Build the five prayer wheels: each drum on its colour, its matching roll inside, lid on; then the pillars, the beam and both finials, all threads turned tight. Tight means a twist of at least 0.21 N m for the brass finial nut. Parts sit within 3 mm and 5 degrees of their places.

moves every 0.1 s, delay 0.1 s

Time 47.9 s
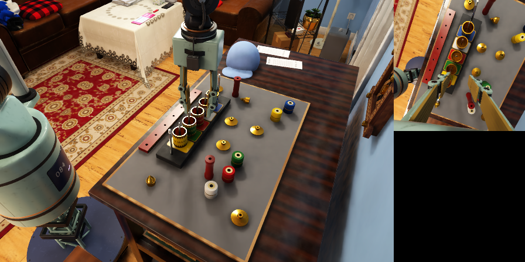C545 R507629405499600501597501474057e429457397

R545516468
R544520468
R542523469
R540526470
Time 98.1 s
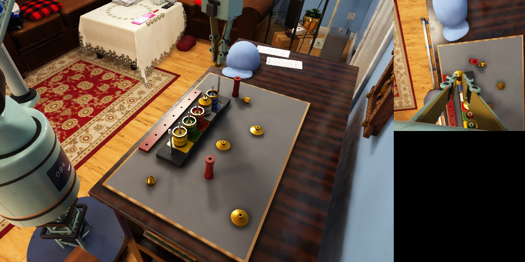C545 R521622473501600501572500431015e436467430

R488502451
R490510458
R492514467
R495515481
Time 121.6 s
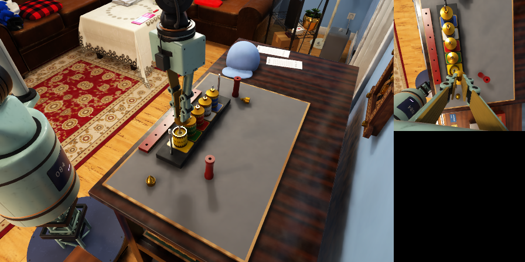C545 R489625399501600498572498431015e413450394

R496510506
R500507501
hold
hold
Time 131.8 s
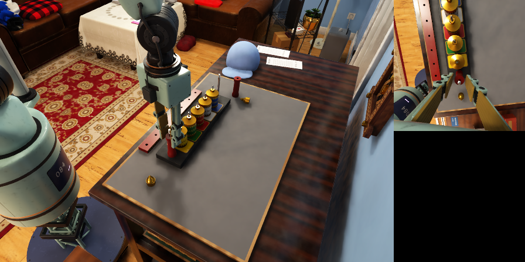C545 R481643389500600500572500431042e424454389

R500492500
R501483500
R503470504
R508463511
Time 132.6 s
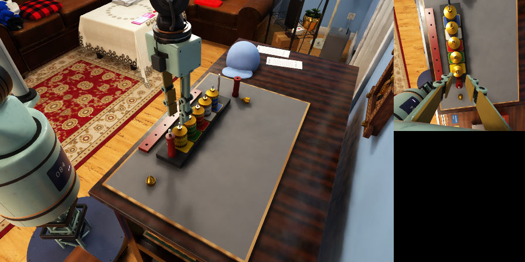C545 R491626402500600499572499431042e416450396

R532501545
R532502545
R532501545
R532501545
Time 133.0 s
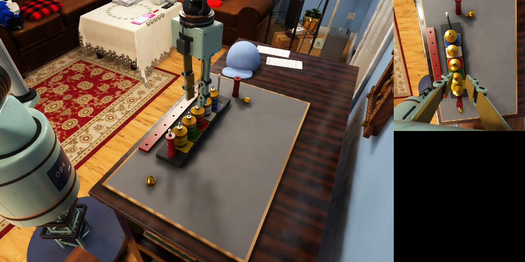C545 R504626422499600498572499431042e425456405

R532501545
R532502544
R532501544502500499500
R532502545
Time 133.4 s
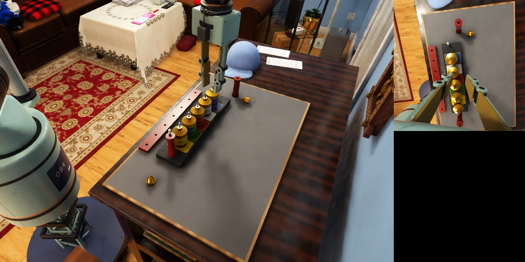C545 R518626441499600498572500431042e435462415

R532502545
R532502545502500499503
R532501545
R532502544
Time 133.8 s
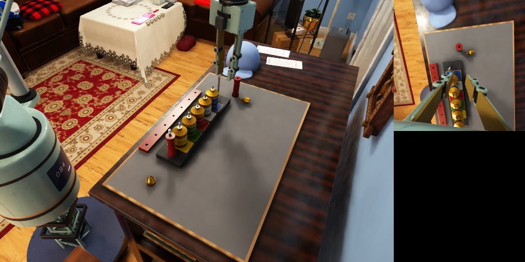C545 R531626460498600499572500431045e444471426

R531508543
R529516540
R521525530
R513530518
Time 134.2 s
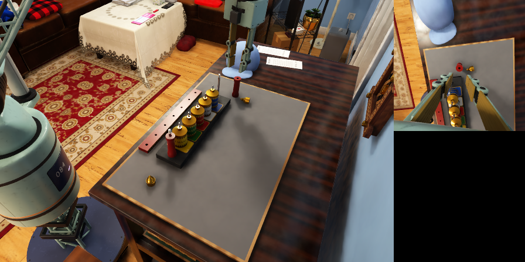C545 R542631476498600499572500431045e454482436

R506526507
R502517502
R500508500501500498500
hold
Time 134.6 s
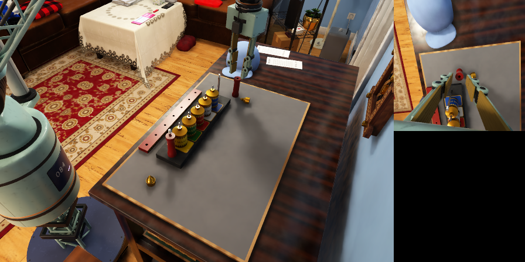C545 R544639478499600499572500431045e458486438

hold
hold
R500507500
R500514500
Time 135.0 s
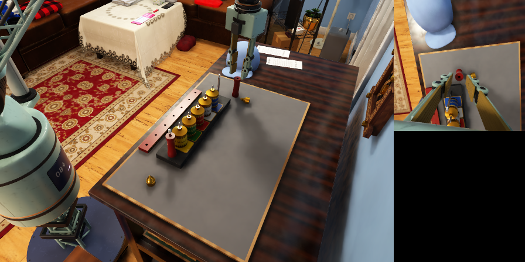C545 R544640478500600500572500431045e458486438

R500519500
R500518500
R500513500
R500509500
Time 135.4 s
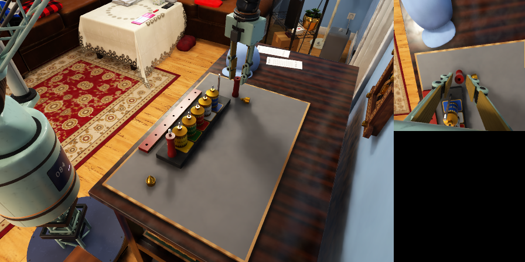C545 R544648478500600500572500431045e461489439

hold
R500501500
hold
R500500500500500500477
hold
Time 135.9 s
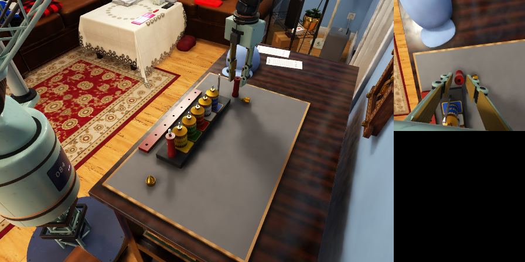C545 R544649478500600500572500431045e461489439

hold
hold
hold
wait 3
R500492500
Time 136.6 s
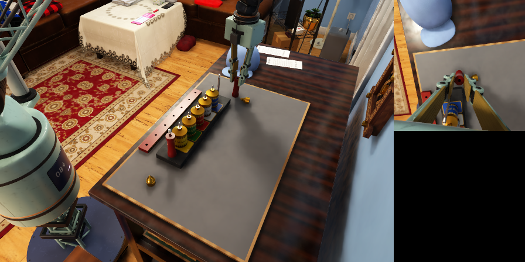C545 R544649478500600500572500431028e461490439

R499483500
R497469499
R496459497
R492452494
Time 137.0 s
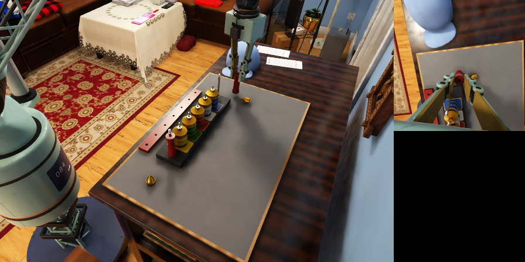C545 R543637477501600500572500431028e455483437

R487453492
R480456488
R474459485
R471465482
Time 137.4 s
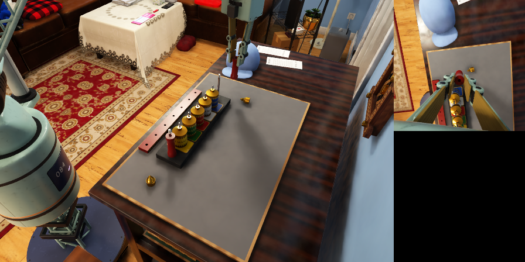C545 R535617472501600500572499431028e442471430

R471472482
R475483484
R481493488
R490503493
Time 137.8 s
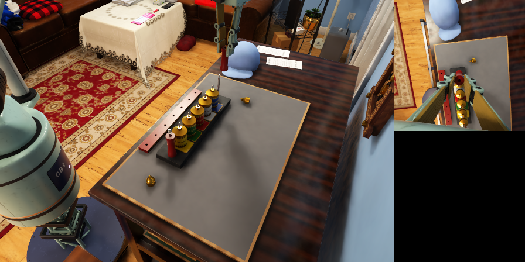C545 R525609466502600501572499431028e431462424

R496508498
R500508500
hold
hold
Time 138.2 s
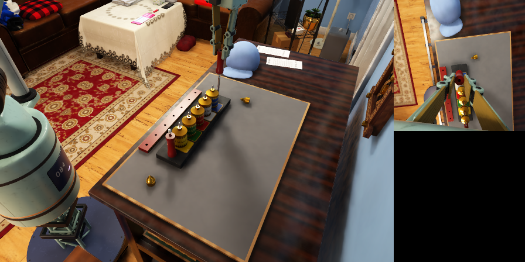C545 R523611465500600500572500431028e433463425

hold
R499503500
R499506500500500499500
R500508500
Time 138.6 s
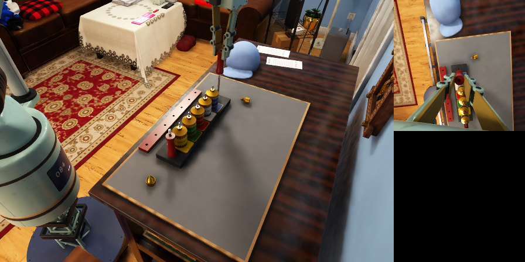C545 R523612465500600500572500431028e433463425

R500508500
R501509500
R500510500
R500508500
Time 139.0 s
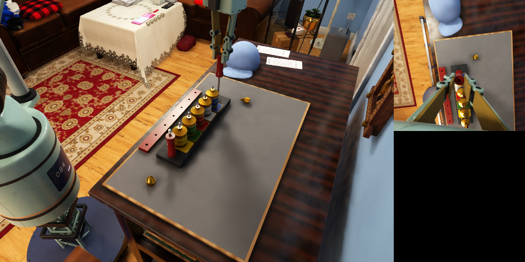C545 R523616465501600500572499431028e434464426

R500505500
R500502500
hold
hold
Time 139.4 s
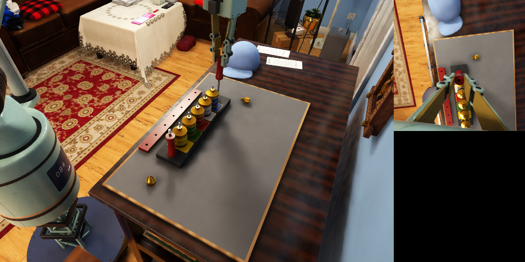C545 R523618465501600500572499431028e435465426

hold
R500504500
R500509500499500501500
R500518500
R500525500
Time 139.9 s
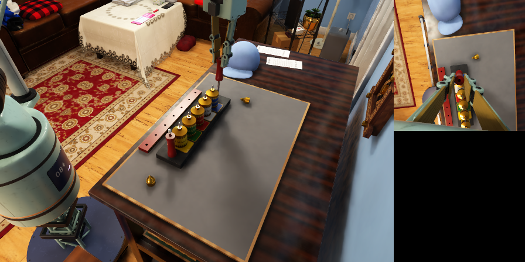C545 R523620465500600499572499431028e437467427

R500530500
R500530500
R500529500
R500525500
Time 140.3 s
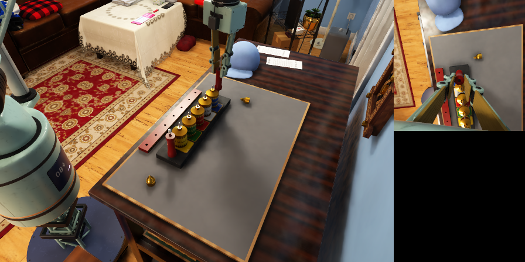C545 R523633465499600499572500431028e443472430

R500521500
R500516500
R500510500
R500506500500500500514
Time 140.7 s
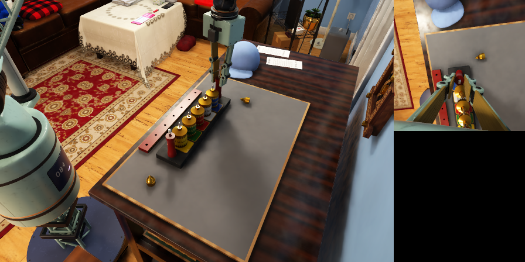C545 R523642465500600499572499431028e447475432

hold
hold
hold
hold
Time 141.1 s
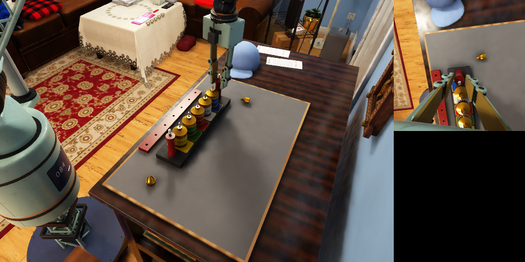C545 R523643465500600499572499431042e447475432

hold
R500493500
R499484500
R496471498
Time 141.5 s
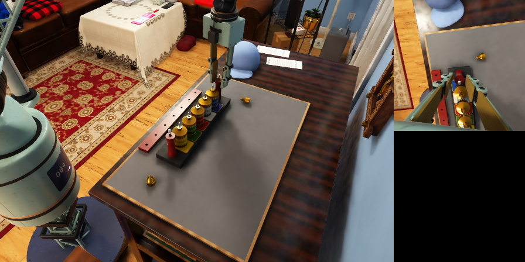C545 R523639465500600499572499431042e446473431

R492465495500499500500
R481471489500497500500
R470486483500496500503
R463502479500495500500
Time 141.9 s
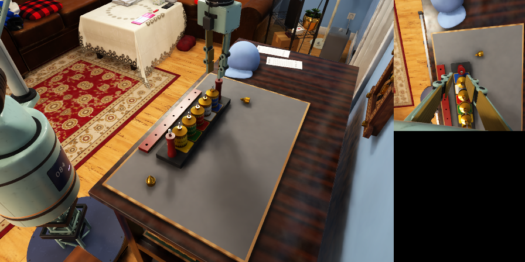C545 R514628460501600499575499434043e435465426

R459513477500494501506
R458519477500493502500
R459521478500492502504
R459521477500492501500
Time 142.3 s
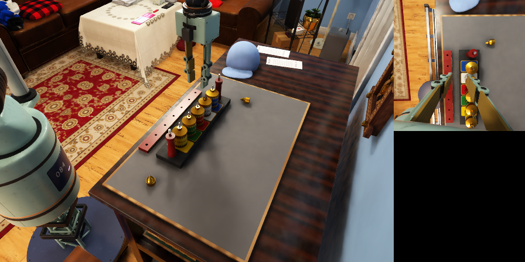C545 R498635451501600500581499442052e428460421

R459523477499493501500
R463528479499494502500
R468532483499494502500
R479534488
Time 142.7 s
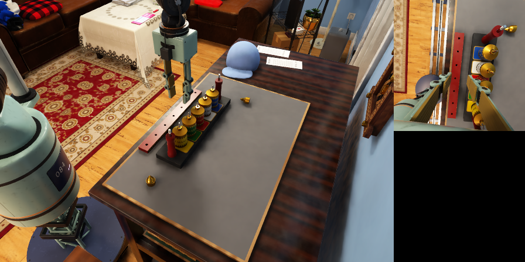C545 R482647442501600500587499450052e428460420

R488531494499498501500
R496524498
R499515499500500501500
R499506500
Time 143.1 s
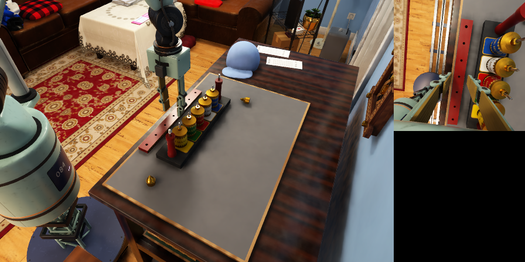C545 R479658440500600500587500452052e436465423

R500502500
hold
hold
R500505500
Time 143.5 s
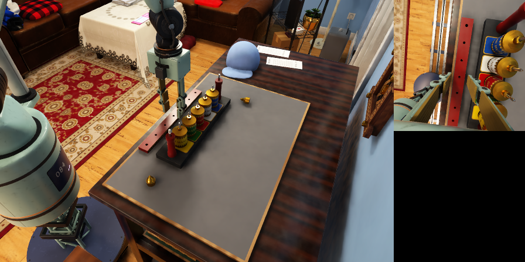C545 R479659440500600500587500451052e437465423

R500510500
R500513500
R499512500
R499509500
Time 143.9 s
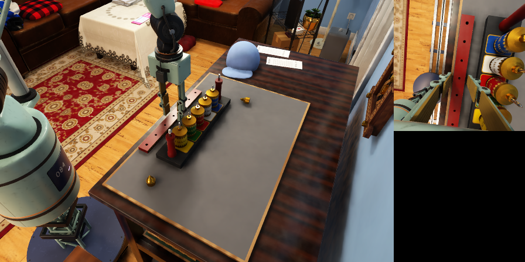C545 R479664440500600500587500451052e441468425

R501506500
R500503500
hold
hold
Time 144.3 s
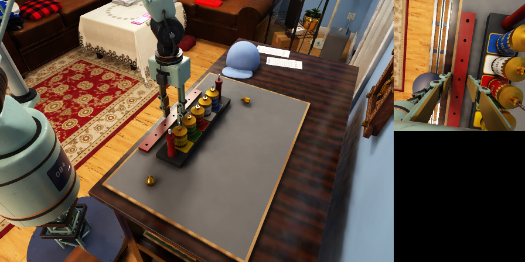C545 R479665440500600500587500451052e442469425

R500499500500500500478
hold
hold
hold
hold
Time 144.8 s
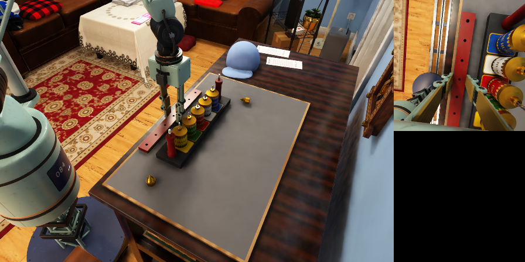C545 R479665440500600500587500451039e442469425

hold
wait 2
R500492500
R501482500
R502467499
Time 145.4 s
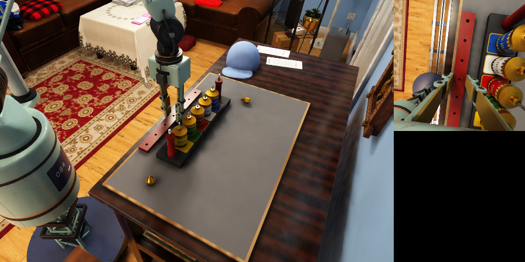C545 R479661440500600500587500451039e439467424

R504457498
R508450495
R514450492
R521455488
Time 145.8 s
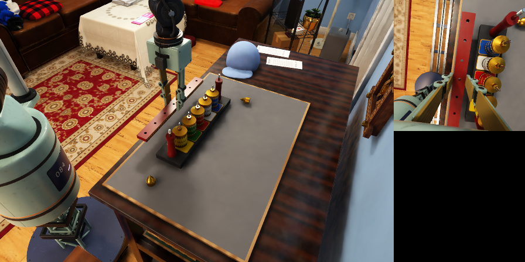C545 R481644438500600500587500452039e424456416

R528459484
R534467481
R536475480
R531486482
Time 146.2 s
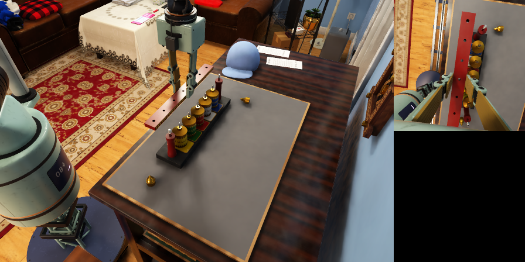C545 R494627432499600501587501452039e421454408

R524496486
R514504492
R506509497
R501507500
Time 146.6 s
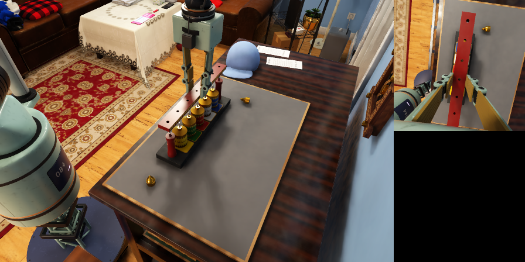C545 R502627427499600500587501451039e425456407

hold
hold
R500500500
hold
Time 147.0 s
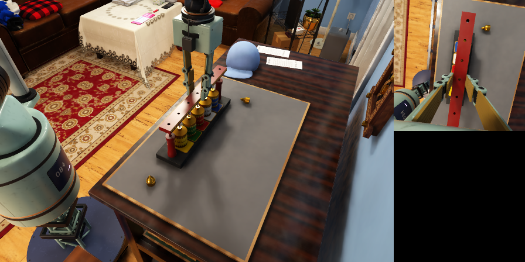C545 R502627427500600500587500451039e425456407

hold
R500502500
R500505500
R501507500
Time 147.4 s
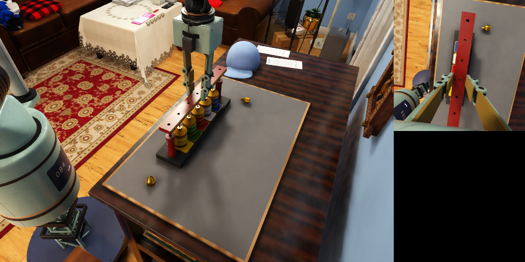C545 R502628427500600500587500451039e426456408

R500508500
R500509500
R500510500
R500508500
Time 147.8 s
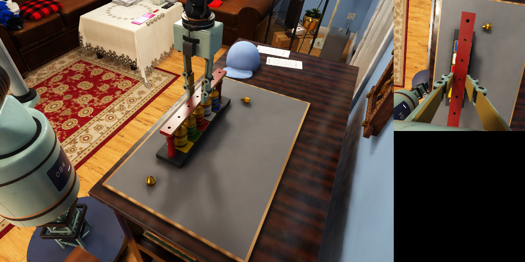C545 R502632427500600500587500451039e429458408

R500505500
R499502500
hold
hold
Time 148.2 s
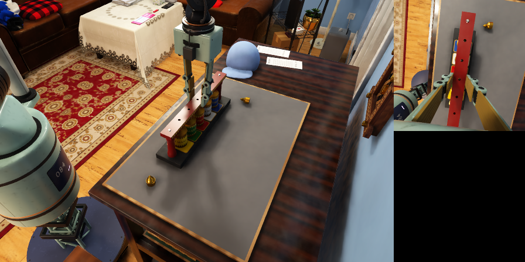C545 R502634427500600500587500451039e430458409

hold
R500502500
R500505500
R500505500
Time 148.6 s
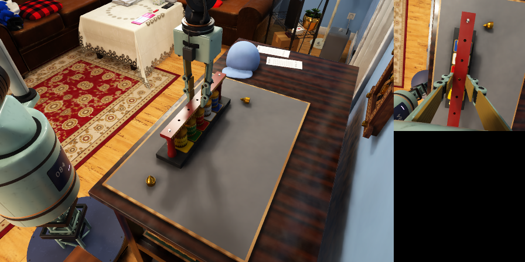C545 R502635427500600500587500451039e430459409

R500504500500500500512
hold
hold
hold
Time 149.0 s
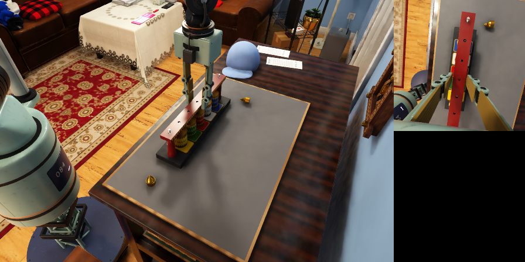C545 R502636427500600500587500451052e431459409

hold
hold
R500493500
R499485498
R492481487500498500500
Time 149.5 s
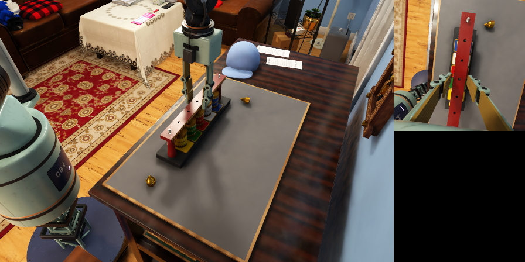C545 R502634427500600500587500451052e429458408

R486483475500496501500
R482488468500490501500
R480492466500484500500
R480495467500482500500
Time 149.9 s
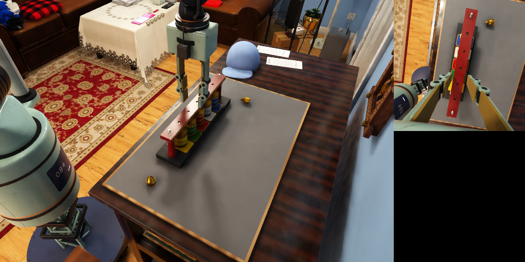C545 R495628414500600501594500465052e420453401

R482495468499482501500
R484496472498482501500
R483496473498481501497
R484496473499481501500
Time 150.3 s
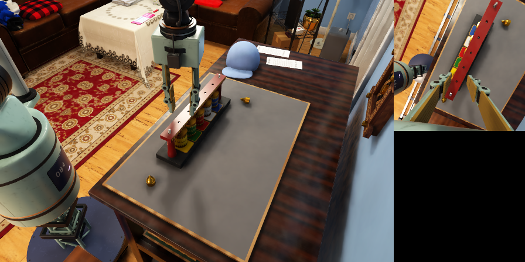C545 R488626403500600501599500488052e413449394

R485496474499481501500
R486497475498482501500
R485498476498482500500
R486499475499481500500
